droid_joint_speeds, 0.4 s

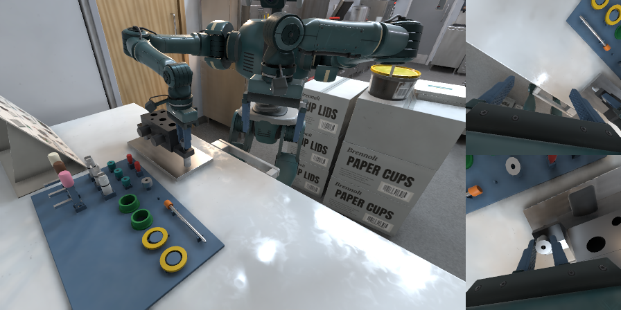R joints 98 41 -101 103 -86 82 94, 457 -166 108, 1 0 -100, -53 -85 0, 28. L joints 108 25 -96 80 -74 95 -126, 515 110 234, 0 0 -100, 0 -100 0, 110. Torso joints 410. Base. Camera 1010 191 498, -78 -27 -56, -34 94 2

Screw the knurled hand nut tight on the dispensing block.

[0.00, 0.00, 0.01, -0.01, 0.00, 0.00, 0.37, 1.00, 0.00, 0.00, 0.00, 0.00, 0.00, 0.00, 0.00, 0.00, 0.000, 0.000, 0.000, 0.000]
